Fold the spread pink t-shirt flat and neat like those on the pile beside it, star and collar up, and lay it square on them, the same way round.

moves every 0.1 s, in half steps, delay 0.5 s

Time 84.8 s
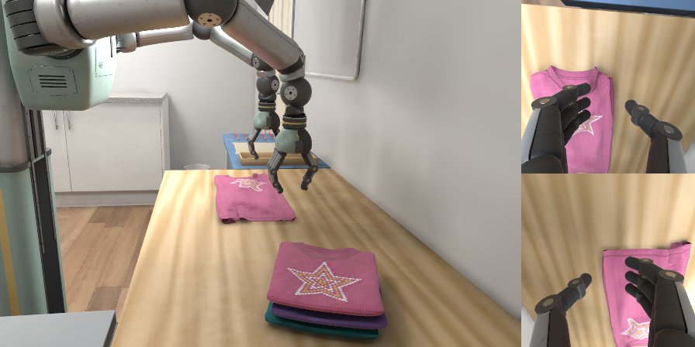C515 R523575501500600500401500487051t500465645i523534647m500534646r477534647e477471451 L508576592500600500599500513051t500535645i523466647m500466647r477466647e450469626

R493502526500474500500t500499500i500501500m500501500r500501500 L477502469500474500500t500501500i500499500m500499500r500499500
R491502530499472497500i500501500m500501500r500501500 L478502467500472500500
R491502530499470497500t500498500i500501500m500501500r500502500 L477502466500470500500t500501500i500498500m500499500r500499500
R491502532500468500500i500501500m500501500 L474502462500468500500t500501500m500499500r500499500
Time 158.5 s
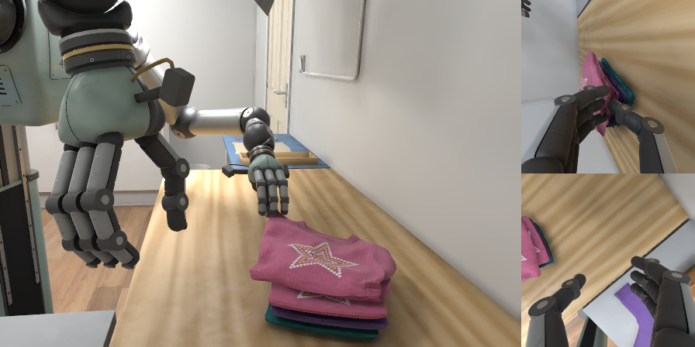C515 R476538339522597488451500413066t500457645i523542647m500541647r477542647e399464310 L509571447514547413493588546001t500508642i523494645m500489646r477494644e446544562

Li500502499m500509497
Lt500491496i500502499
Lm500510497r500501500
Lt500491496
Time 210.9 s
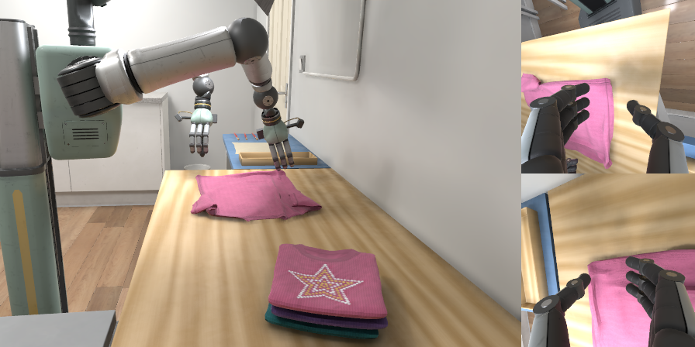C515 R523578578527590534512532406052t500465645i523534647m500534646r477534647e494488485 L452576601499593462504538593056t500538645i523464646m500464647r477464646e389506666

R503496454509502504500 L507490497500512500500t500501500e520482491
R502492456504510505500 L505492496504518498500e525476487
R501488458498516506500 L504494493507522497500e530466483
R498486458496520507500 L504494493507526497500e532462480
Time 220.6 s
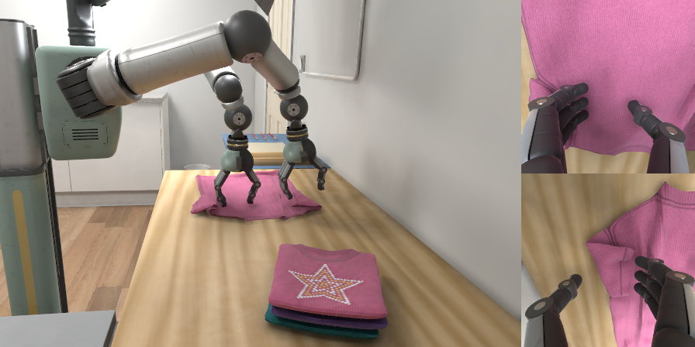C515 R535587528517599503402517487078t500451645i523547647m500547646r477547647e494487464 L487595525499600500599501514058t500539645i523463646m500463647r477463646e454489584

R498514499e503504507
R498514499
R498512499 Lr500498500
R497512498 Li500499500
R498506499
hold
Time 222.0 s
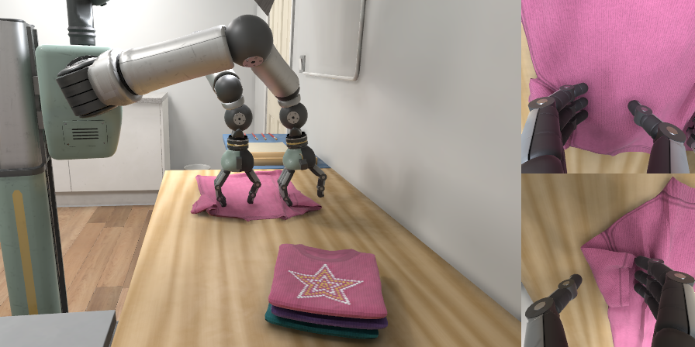C515 R535592527517598502402517487078t500451645i523547647m500547646r477547647e495489465 L487595525499600500599501514059t500539645i523462647m500462646r477462647e454489584

R511500505499498497500t500501500
R513500506
R513498509501498498500t500502500i500499500m500499500r500499500 Lt500501501m500500501
R513498509501498498500t500503500i500498500m500498500
R513498509500498496500t500501500i500499500
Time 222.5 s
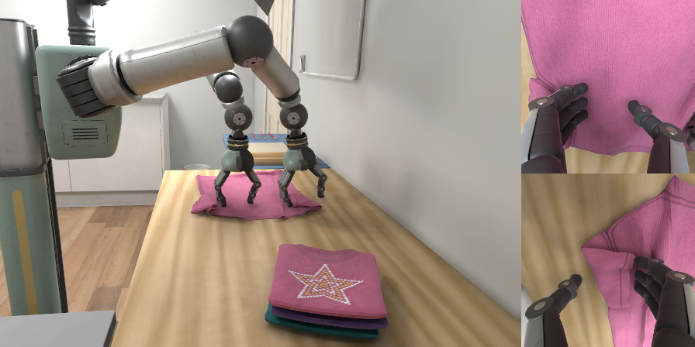C515 R536592528517598502402517487078t500451645i523547647m500547646r477547647e495490465 L487595525499600500599501514059t500539645i523462647m500462646r477462647e454489584

R515496507t500502500i500499500r500499500 Li500498500
R515496507499498497500t500506500i500496500m500496500r500496500 Lt500501500
R513498506t500501500i500498500m500498500r500497500
R512498508501498498500t500503500i500497500m500497500r500497500 Li500499500
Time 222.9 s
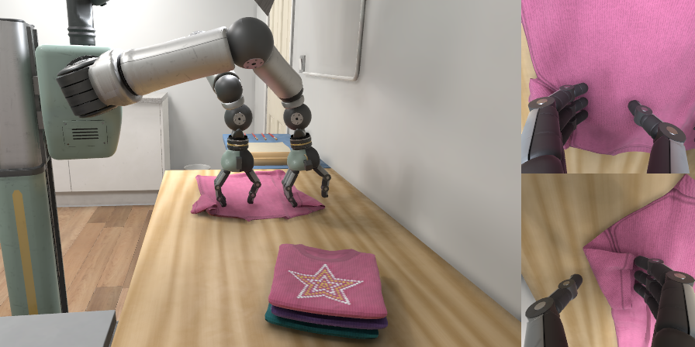C515 R540592529519598503403519486075t500453645i523546647m500546646r477547647e495490467 L487595525499600500599501514059t500539645i523462647m500462647r477462646e454489584

R512496508502498497500t500499500i500499500m500499500
R513496509500498496500t500501500i500498500 Lr500500501
R513498509499498497500t500500501i500499500r500499500 Lm500499500
R512498508499498497500t500501500i500498500m500499500r500498500
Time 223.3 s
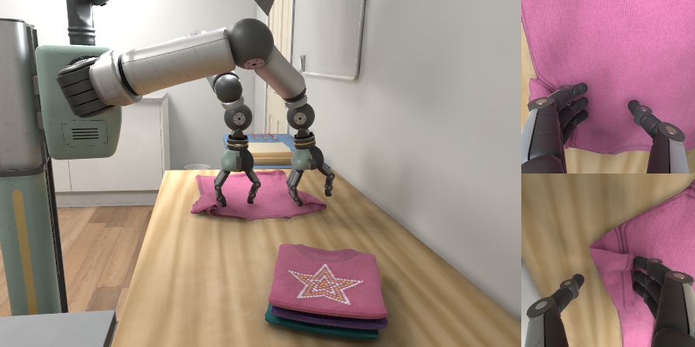C515 R543592530520598503403520485070t500456645i523544647m500544646r477544647e495491469 L487595525499600500599501514059t500539645i523462647m500462647r477462646e454489584

R513496506501498498500t500503500m500498500 Li500500501
R513496506501498498500t500501500r500499500
R515498507499498497500t500502500i500499500r500499500
R512500508499498497500t500500499 Lr500499500
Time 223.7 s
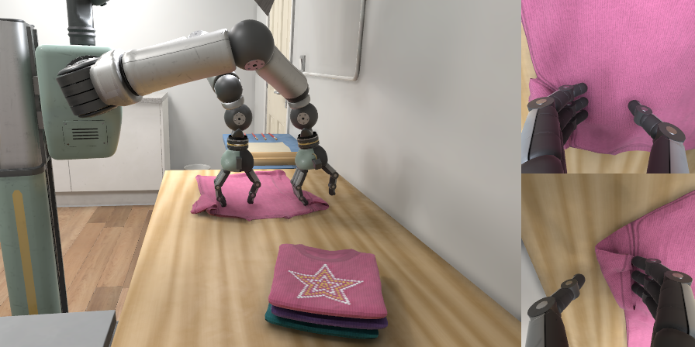C515 R546592532522597503404522483069t500456645i523543647m500543646r477543647e495491471 L487595525499600500599501514059t500540645i523462647m500462647r477462647e454489584

Rt500500499 Li500500499
R502498501t500499500 Lm500500499
Rr500499500 L496504502t500500499
hold
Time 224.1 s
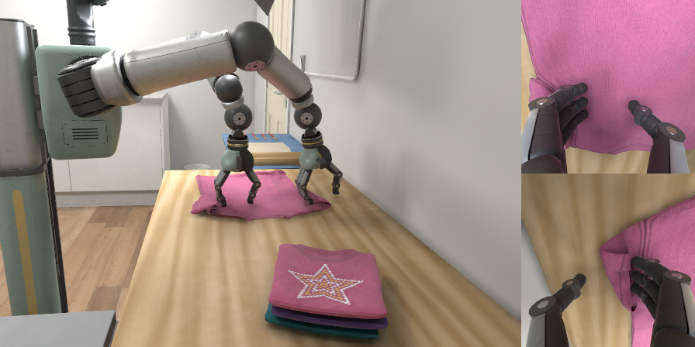C515 R550592534524597504405524481066t500458645i523542647m500541646r477542647e496492473 L487595525499600500599501514059t500540645i523462647m500462647r477462647e454489584

Lr500499499
Rt500502500i500498500m500499500r500498500
R503498502501498498500t500503500m500498500 L496504502i500501501r500499500
R511498505t500501500i500499500r500499500 Lm500500501
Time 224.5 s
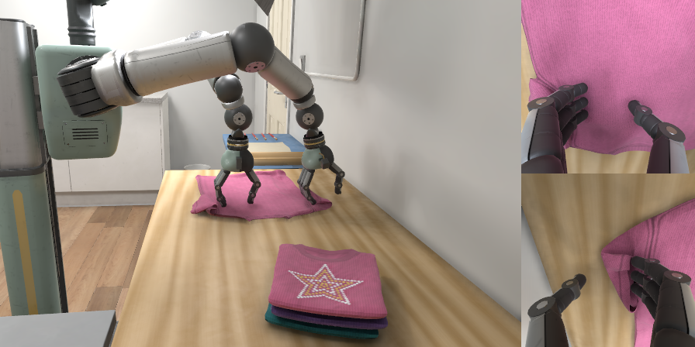C515 R551592534524597504405524481067t500457645i523542647m500541646r477542647e496492473 L487595525499600499599501514059t500540645i523462646m500462646r477462647e454489584

R514498504499500497500t500502500i500499500r500499500 L497504501t500500501
R514496504500500496500t500506500i500496500m500497500r500496500
R513496506t500502500i500498500m500498500r500497500
R514498504501498498500t500505500i500497500m500497500
R514500504499498497500t500501500m500499500r500499500 L496506502
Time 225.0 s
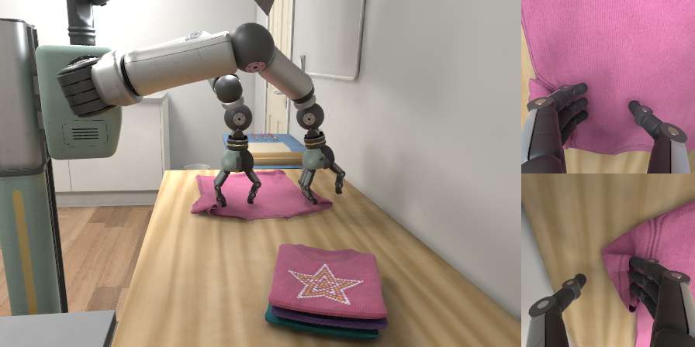C515 R552592534524597505405525480064t500458645i523540647m500540646r477541647e496492474 L487595525499600500599501514059t500540644i523462646m500462646r477462646e454489584

R514500504500500496500m500499500r500498500
R514496504m500499500
R514496504502498497500t500501500i500498500 L496504502t500499500m500499500
R513498506t500502500i500499500 Lr500500501
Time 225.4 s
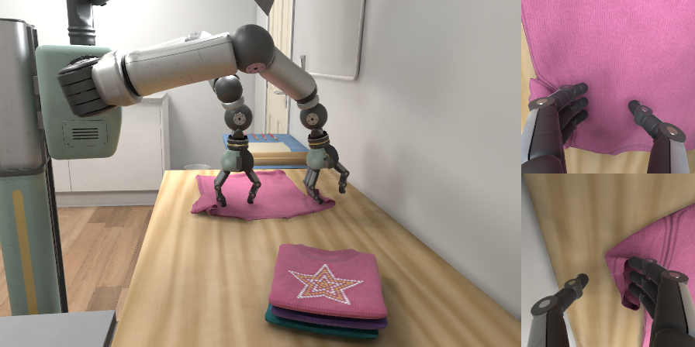C515 R556591535526596506406527480059t500461645i523538647m500538646r477538647e496493475 L487595525499600500599501514059t500540645i523462647m500462647r477462646e454489584

R514498504499500497500t500506499i500497500m500497500r500497500
R513496506499500497500t500501500i500498500
R514496504500498496500t500504500i500497500
R512496503t500500501i500499500
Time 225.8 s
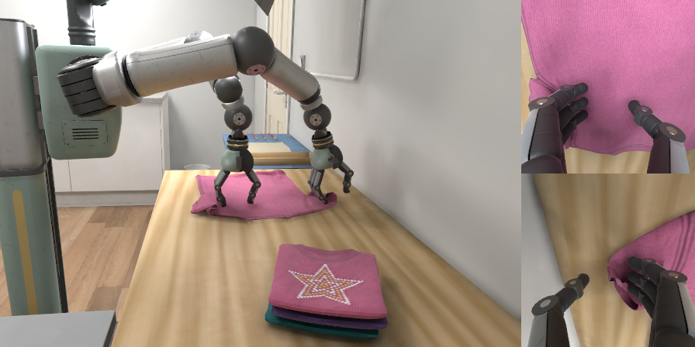C515 R559591536528596506407529479057t500462645i523537647m500537646r477537647e496494476 L487595525499600500599501514059t500540645i523462647m500462647r477462646e454489584

R512496503502500497500t500502500i500499500r500499500
R513496506502500497500t500505499i500497499m500497500r500496499
R513496506t500501500i500498500m500498500r500498500 Li500501500
R513498506499498497500t500501500i500499500m500499500 Lr500499500
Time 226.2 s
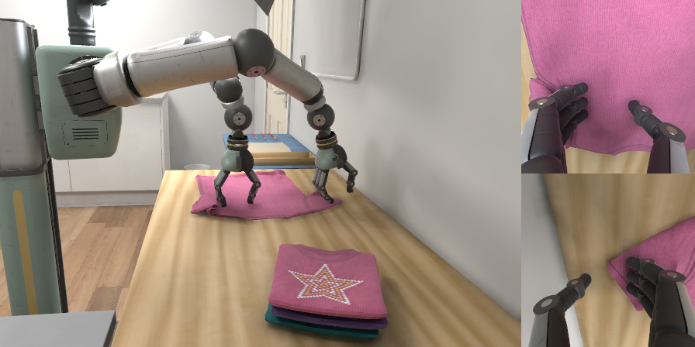C515 R563591537531595507407531479051t500466645i523534647m500535646r477534647e496495478 L487595525499600499599501514059t500540645i523462647m500462647r477462647e454489584

R512498503t500499500i500499500m500498500r500499500
Rt500499500i500499500
R499498502501500498500
hold
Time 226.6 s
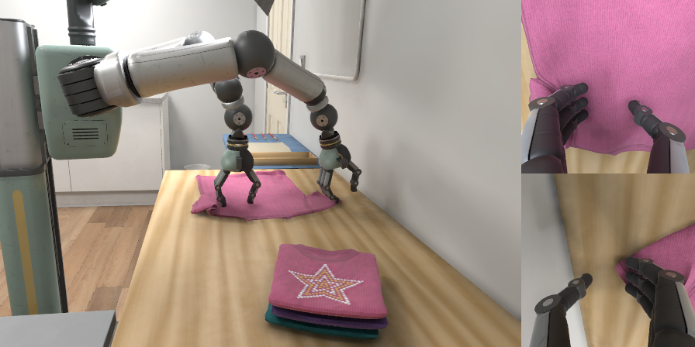C515 R566591538532594508408533479047t500468645i523532646m500533646r477532646e496496480 L487595525499600499599501514059t500540645i523462647m500462647r477462647e454489584

hold
R497488501498502503500t500499500i500501500m500501500r500501500
R494478501496504509500t500498500i500502500m500502500r500502500
R492474502497504512500 Lr500499499
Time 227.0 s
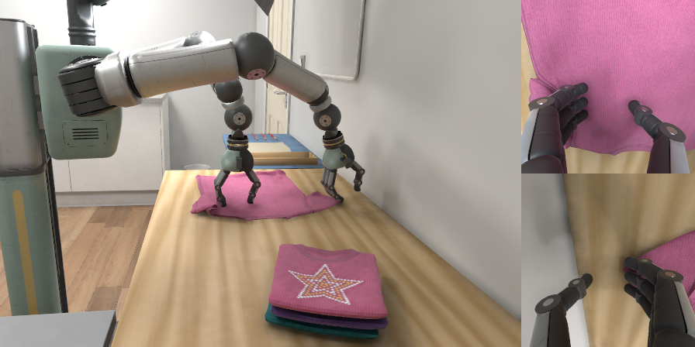C515 R568591538533594508409534478046t500468645i523532646m500531647r477531646e496496480 L487595525499600499599501514059t500540645i523462647m500462647r477462647e454489584

R491476499498502511500t500498500 Lt500498500
R483480496498502511500r500501500
R474484493497504512500t500498500i500501500m500501500r500501500
R470488495497506515500 Li500500499r500500501
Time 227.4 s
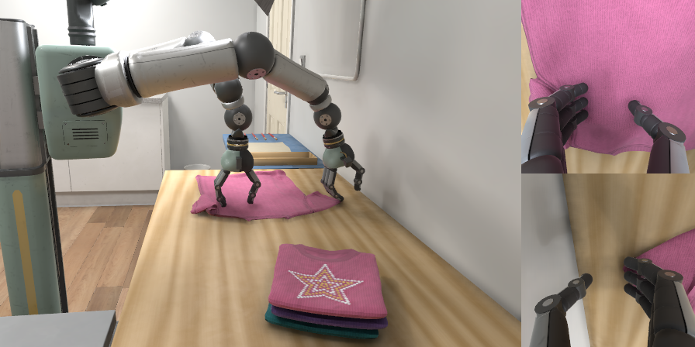C515 R568588538529595506407530479048t500467645i523532646m500532647r477532646e496495483 L487595525499600499599501514059t500540645i523462647m500462647r477462647e454489584

R470488495497506515500i500502500m500502500r500502500
R471488493497504515500
R469488492497504515500t500499500 Lt500499500
R468490494496504514500
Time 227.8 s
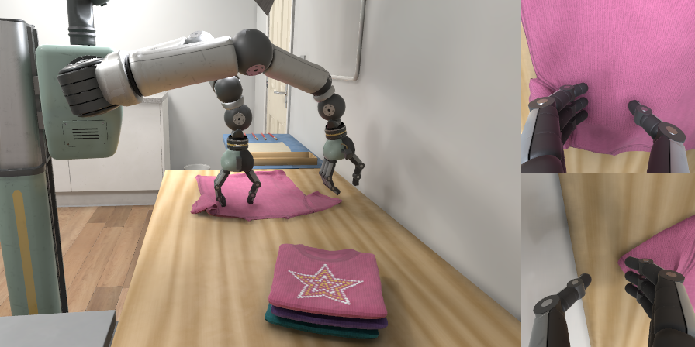C515 R564585537522597504404522481050t500465645i523533646m500533646r477533646e495494485 L487595525499600500599501514059t500539645i523462647m500462647r477462646e454489584

R468490494496504514500t500498500i500501500m500501500r500501500 Li500500501m500500501
R469490492497504515500
R472490492499504513500
R482492495 L497506501
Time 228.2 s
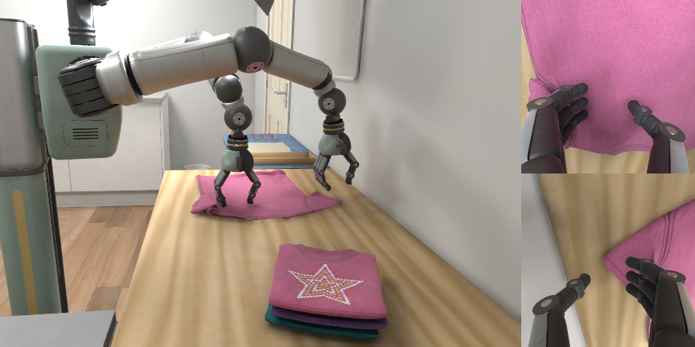C515 R557582536509600502402510485053t500464645i523535646m500535646r477535646e494492486 L487595525499600499599501514059t500539645i523462646m500462646r477462647e454489584

R491496499499500502500
L496504502r500501500
hold
Li500501500
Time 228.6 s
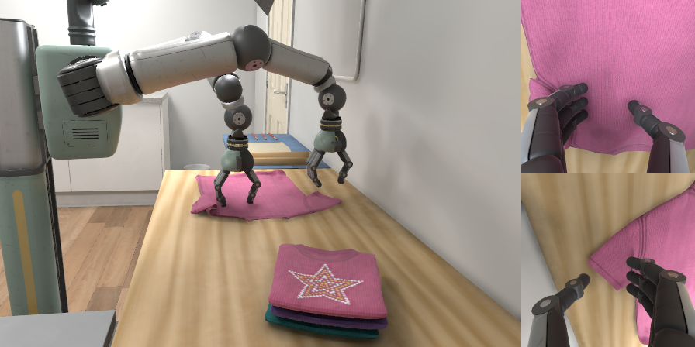C515 R552581534500600500401500487054t500463645i523535646m500535646r477535646e494492488 L487595525499600499599501514059t500539645i523462647m500462647r477462647e454489584

hold
R499504502t500501500 Lt500500501m500500499
R503516502500498500500
R506526502500496500500i500499500m500499500r500499500
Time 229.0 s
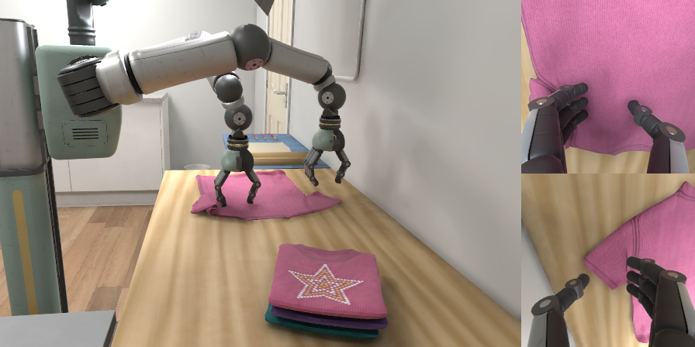C515 R551581534499600500401499487055t500463645i523535646m500535646r477535646e494491488 L487595525499600499599501514059t500539645i523462647m500462647r477462647e454489584

R507528500499494502500t500505500i500498500m500497500r500498500 Lt500499500
R506528499500494500500t500501500i500499500m500499500r500500501
R506528499500496500500t500504500i500498500m500498500r500498500 Lm500500501
R506528499500496500500t500500501i500499500m500499500r500499500 Lt500500499i500500501
R506526502500496500500t500500501
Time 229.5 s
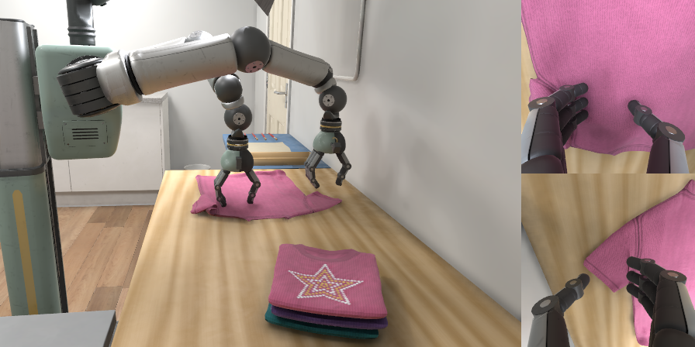C515 R553585534499600500401499485054t500463645i523535646m500535646r477535646e494494490 L487595525499600500599501514059t500539646i523463647m500462646r477462647e454489584

R504520500500496500500t500499500
hold
R497500501
hold
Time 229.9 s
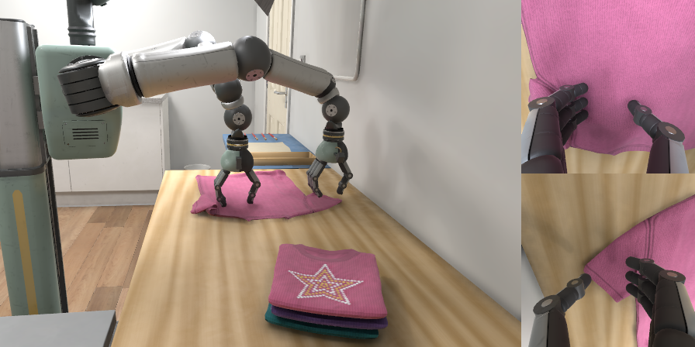C515 R554590534498600500402498482049t500466645i523534646m500533646r477534647e495499492 L487595525499600500599501514059t500539645i523462647m500462647r477462647e454489584

Lr500499500
R496500500 Li500499500
R496504500 Lm500499500
R496504500 Lt500500501
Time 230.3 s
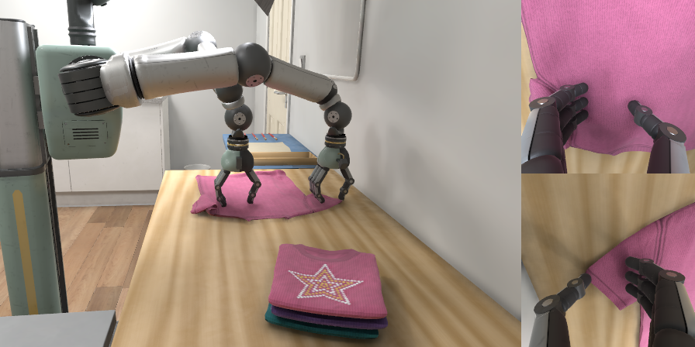C515 R555593534498600500402498480050t500465645i523534646m500533646r477534647e495501494 L487595525499600500599501514059t500539644i523463647m500463647r477463647e454489584

R497504501
R497504501
R496506500
R496504500
R496506500
Li500500499
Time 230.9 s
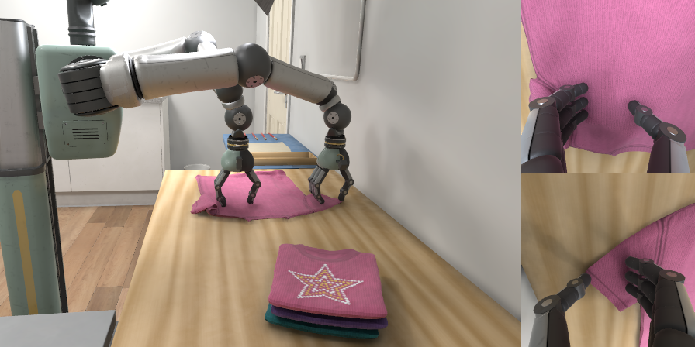C515 R555594534498600500402498480050t500465645i523534646m500533646r477534647e495501494 L487595525499600500599501514059t500539645i523462647m500462647r477462647e454489584

hold
hold
Rm500501500 L497506501i500499500
Ri500500501m500501501
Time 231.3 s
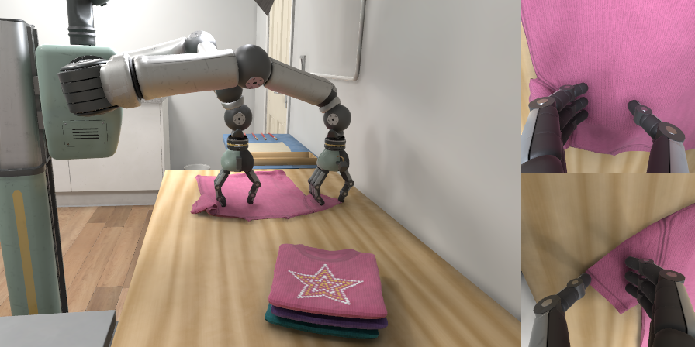C515 R555595534498600500402498480050t500465645i523533646m500533646r477533646e495502494 L487595525499600500599501514059t500539645i523462647m500462647r477462647e454489584

Lt500501500
L496504502i500500501
hold
Lr500501500
Rt500501500m500502500 Lt500500499r500501500
Lr500499500
Lr500499500
R497504501
R497504501500500500500m500500501
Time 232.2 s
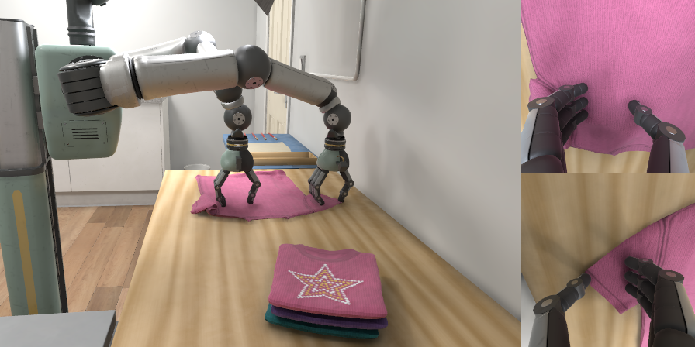C515 R555595534498600500402498480050t500465645i523533647m500533647r477533646e495502494 L487595525499600499599501514059t500540645i523462647m500462647r477463646e454489584

R496504500t500506499i500497500m500497500r500497500 L497506501
R494504498t500512498i500493499m500493499r500494499
R494504498500500500500t500518495i500490498m500490498r500490498 L497504501
R496504500t500516496i500490498m500490498r500490498 Lt500500501m500499500
Rt500512497i500491499m500491499r500491499
R496502500t500508498i500492499m500493499r500493499
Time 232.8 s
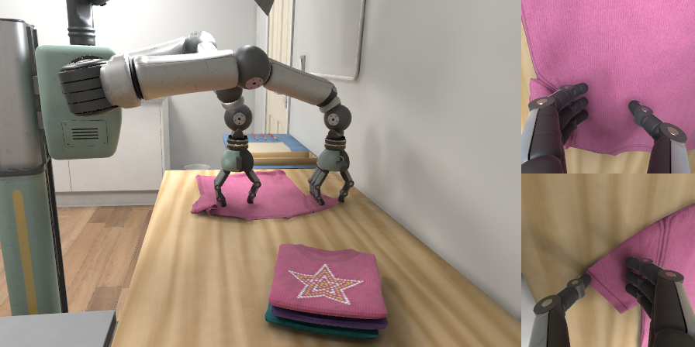C515 R555595534498600500402498480046t500468644i523532647m500532647r477532646e495502495 L487595525499600500599501514059t500540644i523462647m500462647r477462646e454489584

R496504500t500504500i500494500m500495500r500495500
Rt500502501m500496500r500496500
R496502500t500499502m500498501r500498501
R496504500t500500501i500497500m500498500r500497500 Lt500499500
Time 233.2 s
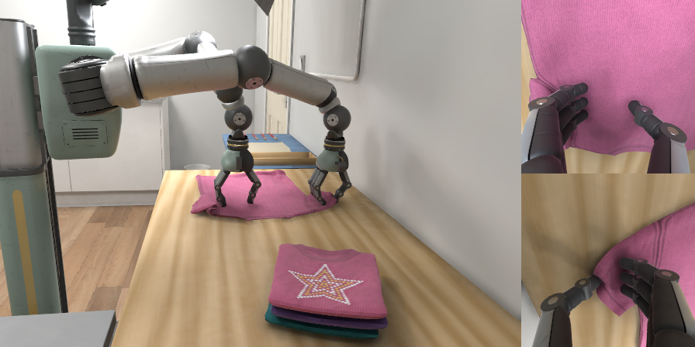C515 R555595534497600499402497480019t500484641i523522645m500521645r477522645e495502494 L487595525499600500599501514059t500540645i523462647m500462646r477462646e454489584

Rt500499501i500498501m500498501r500498501 Lr500500501
R497504498t500504499i500496500m500497500r500497500
Rm500497500r500497500
R496506500t500508497i500494499m500495499r500495499
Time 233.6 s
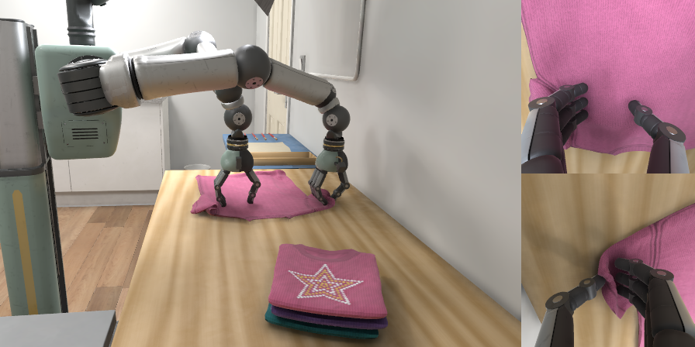C515 R554595534498600499402497480013t500487641i523518645m500518645r477518645e495502494 L487595525499600500599501514059t500540645i523462647m500462646r477462646e454489584

R496504500t500507498i500494499m500495499r500495499 Lr500499500
Rt500507498i500494499m500494499r500495499
R498504499i500495499m500495499r500495499
Rt500505498i500496499m500494499r500495499
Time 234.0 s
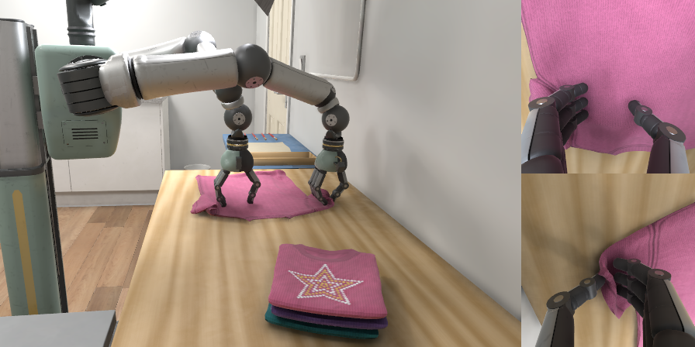C515 R553595534497600499402497480008t500489641i523515645m500515645r477515645e495502493 L487595525499600500599501514059t500540645i523462647m500462646r477463647e454489584

R496504500t500506498i500496499
Ri500497500r500497500
R496504500m500493499
R494504498t500506498i500498500r500497500
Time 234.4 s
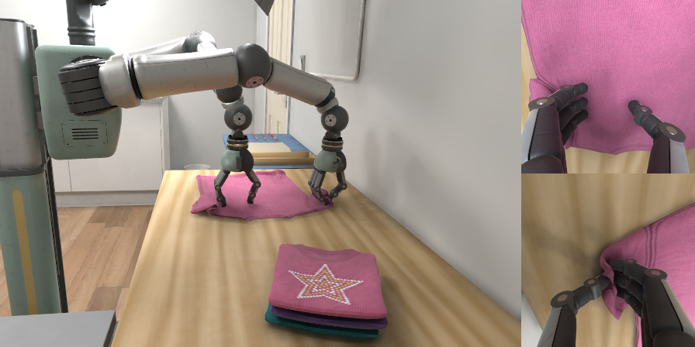C515 R553596534497600499402497480002t500493640i523510644m500513644r477511644e495501492 L487595525499600500599501514059t500540645i523462647m500462646r477462647e454489584

Rt500507498i500498500 Lt500499500
R494506498t500508497i500498500m500493498
Rm500492498r500497499
Rt500508496i500498499
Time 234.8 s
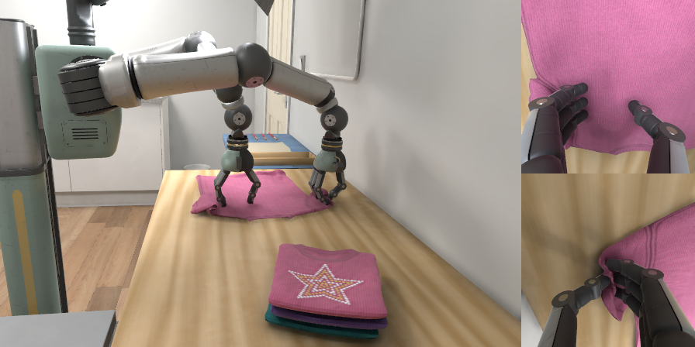C515 R553595534498600500402498480001t500493641i523507644m500512645r477508644e495501492 L487595525499600500599501514059t500540645i523462647m500462646r477462647e454489584

Rm500491498 Lr500499500
Rt500509496 Lm500500501
hold
Ri500499500
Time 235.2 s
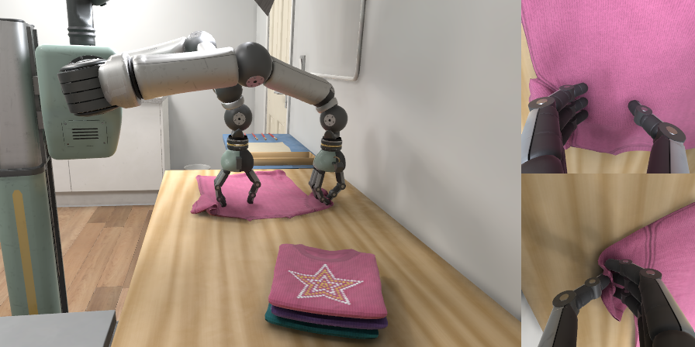C515 R553595534498600500402498480001t500494641i523505643m500512645r477506644e495501491 L487595525499600500599501514059t500539645i523462647m500462646r477462647e454489584

Lm500500499
hold
Ri500499500r500498499 L497494501
L497486501
R496506500 L499478502m500500501
L497472501r500501500
Rr500498500 L504472517i500501500
L516480541
Ri500499500 L524484558500498500500m500501500
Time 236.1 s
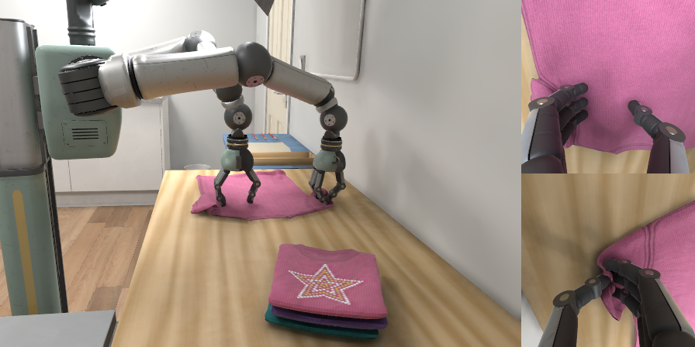C515 R553595534498600500402498480001t500494642i523504643m500512645r477505644e495501491 L487593525499600500599501514059t500539645i523462647m500462646r477462647e454489584

L526484564500496500500
L524484563500496500500r500501500
L527484562500496500500
Rr500498499 L527486562t500498500i500501500m500501500
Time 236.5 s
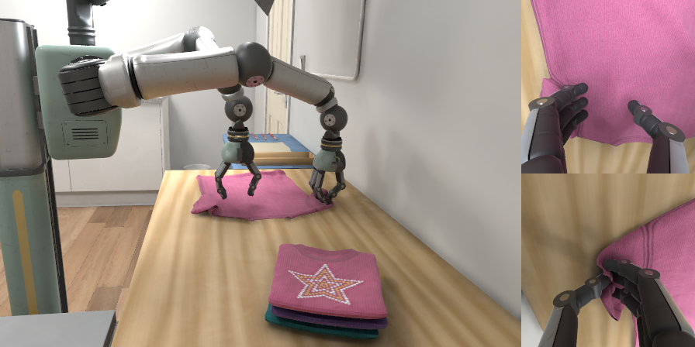C515 R553595534498600500402498480001t500494642i523504643m500512646r477505644e495501491 L490588531499600500599501514059t500539645i523463647m500462647r477462647e452485588

L527486562500498500500t500495499i500503499m500503499r500503499
Rm500490498 L525484561500496500500t500499500i500501500m500501500r500501500
L525484561i500501500
L526488559501498498500t500501500m500501500r500501500
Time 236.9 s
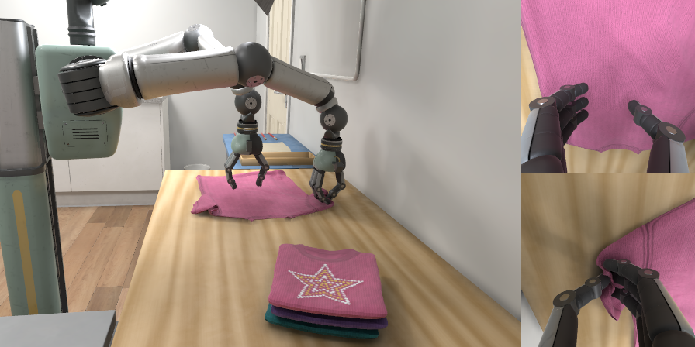C515 R553595534498600500402498480001t500494642i523503644m500512646r477505644e495501491 L495585543499600499599501516058t500539645i523463647m500463647r477463647e450483596

Rm500490497 L527496558m500501500r500501500
Rt500510496i500499500 L528500553t500499500i500501500
L528502553e501502503
Rt500510495 L528500553m500501500r500501500
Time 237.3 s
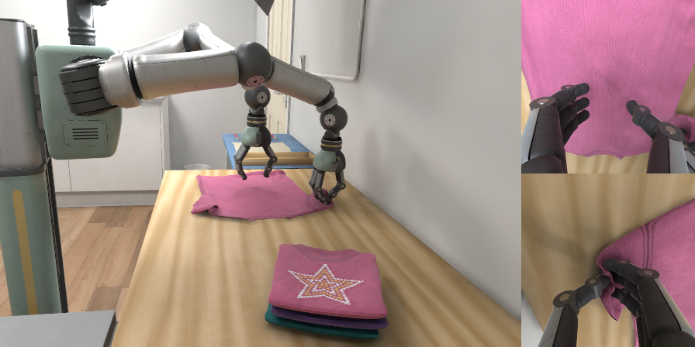C515 R553595534498600500402498480001t500493642i523503644m500512646r477504644e495501491 L501582556499600499598501518055t500537645i523464647m500464647r477464647e448482603

Rt500511495i500499499 L528500553i500501500
Rr500498499 L528502553t500498500
L527502555t500499500i500501500m500501500r500501500
Ri500499500 L526500552t500498500
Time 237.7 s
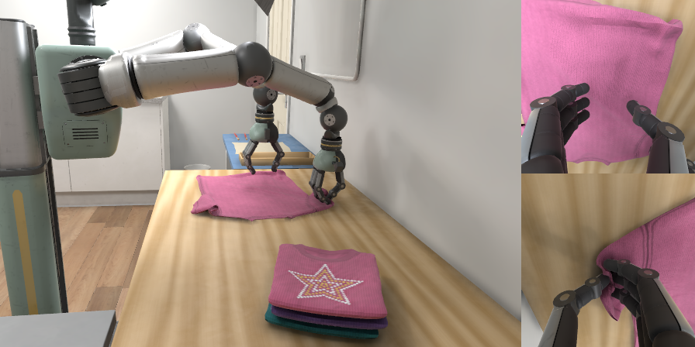C515 R553595534498600500402498480001t500494642i523503644m500512646r477504644e495501491 L508582570499600500598501519054t500537645i523465647m500465647r477465647e447482606

L528500553t500499500i500501500
Rm500489497 L528500553t500498500m500501500r500501500e512528496
L527502555t500499500i500501500e515538498
L521502542
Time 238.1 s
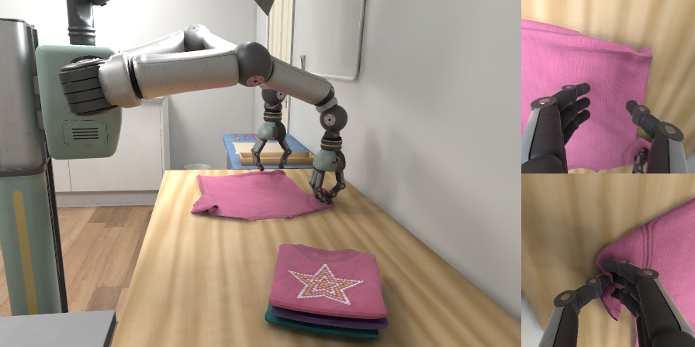C515 R553595534498600500402498480001t500494642i523502643m500512646r477504644e495501491 L514582580499600500598501519052t500536645i523465647m500465647r477465647e448483607

Rr500498500 L507500519
hold
hold
Rr500498499
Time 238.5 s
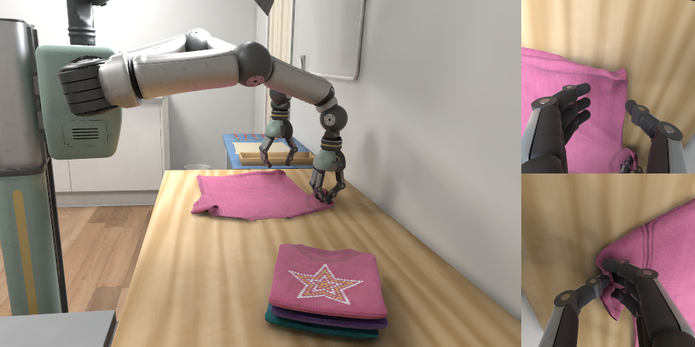C515 R553595534498600500402498480001t500494642i523502643m500512646r477504644e495501491 L521583593499600500598501519050t500534645i523466647m500466647r477466647e449488608

L499504497
L503514492
L504522491500498500500
L502524489
